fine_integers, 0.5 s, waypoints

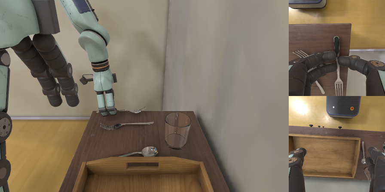R 528 -65 266, 0 0 -100, 0 100 0, 152, tips 0 -92 177, 15 90 178, -15 90 178. L 547 366 18, 13 0 -99, -4 100 -1, 2, tips 0 14 158, 15 -10 159, -15 -10 160. Camera 664 -271 423, 2 88 -47, 100 -1 1
52828,-6502,26588,-10,-31410,3,15230,0,-9175,17672,1517,9012,17823,-1517,9012,17823,54706,36551,1797,-687,30151,-98,153,0,1398,15825,1517,-1017,15938,-1517,-991,15964

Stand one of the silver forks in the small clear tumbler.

52791,-6520,26618,-8,-31416,-1,15230,0,-9174,17672,1517,9012,17824,-1517,9012,17824,59078,33349,11417,-7781,28437,-4097,0,0,1218,15671,1517,-845,15863,-1517,-878,15890
